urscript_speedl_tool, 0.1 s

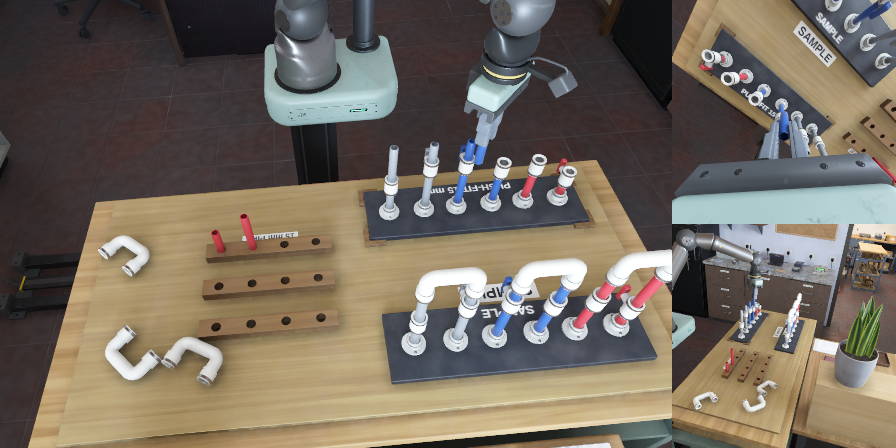R 225 563 600, 0 100 0, -65 0 -76, 13. Base. Camera 803, -3 80 60, 100 4 0

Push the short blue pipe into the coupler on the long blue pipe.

speedl(in_tool([0.072, -0.165, 0.030, 0.00, 0.00, 0.00]), a=5)
rq_move(255)
set_base([0.000, 0.000, 0.00])
